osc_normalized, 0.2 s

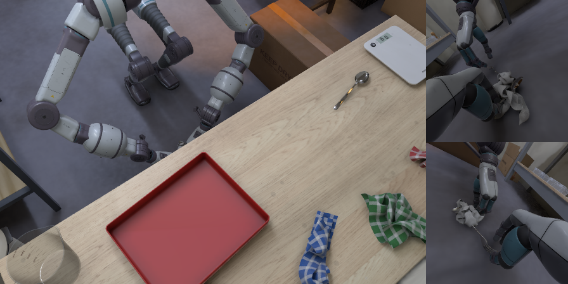R 577 -219 65, 0 1 -100, 55 83 1, 30, tips 22 33 153, 30 83 155, 6 83 155. L 546 -41 23, 0 0 -100, -32 95 0, 0, tips 21 -50 151, 26 -67 153, 5 -66 152. Base. Camera 1401 -523 1790, -41 29 -87, 58 82 0

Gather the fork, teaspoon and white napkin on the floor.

[-0.014, -0.014, -0.005, 0.000, 0.000, 0.000, 0.50, 0.000, 0.000, 0.000, 0.000, 0.000, 0.000, 0.000, 0.000, 0.000, 0.002, -0.007, -0.003, 0.002, -0.010, -0.021, 1.00, 0.000, 0.000, 0.000, 0.000, 0.000, 0.000, 0.000, 0.000, 0.000, 0.000, 0.000, 0.000]
